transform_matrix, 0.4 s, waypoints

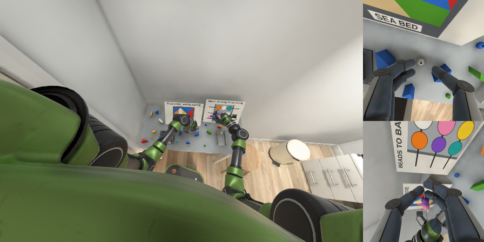R 569 -72 189, 51 57 -64, -47 -43 -77, 0, tips 0 -7 146, 12 8 147, -12 8 147. L 453 65 52, 4 -4 -100, 41 -91 5, 32, tips 0 25 145, 12 -24 147, -12 -24 147. Base. Camera 92 20 957, 41 14 -90, 32 -95 0
right matrix: 0.716 -0.475 0.511 0.569 -0.696 -0.433 0.573 -0.072 -0.050 -0.766 -0.641 0.189; gripper: 0.000; thumb: 0.000 -0.007 0.146; index: 0.012 0.008 0.147; middle: -0.012 0.008 0.147
left matrix: 0.913 0.405 0.043 0.453 0.407 -0.913 -0.040 0.065 0.023 0.054 -0.998 0.052; gripper: 0.032; thumb: 0.000 0.025 0.145; index: 0.012 -0.024 0.147; middle: -0.012 -0.024 0.147
base: 0.000 0.000 0.000

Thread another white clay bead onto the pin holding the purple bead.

right matrix: 0.717 -0.476 0.510 0.568 -0.695 -0.437 0.571 -0.072 -0.049 -0.764 -0.644 0.189; thumb: 0.000 -0.002 0.144; index: 0.012 0.003 0.145; middle: -0.012 0.003 0.145
left matrix: 0.909 0.417 0.007 0.452 0.417 -0.909 -0.004 0.066 0.005 0.006 -1.000 0.046; thumb: 0.000 0.025 0.146
